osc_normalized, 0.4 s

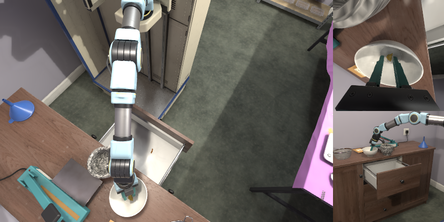R 609 -832 829, 20 -32 -92, 56 82 -16, 26. Camera 692 -750 1665, -18 36 -92, 84 55 5

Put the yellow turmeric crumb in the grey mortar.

[-0.084, 0.153, 0.355, 0.074, 0.120, 0.022, 0.35]
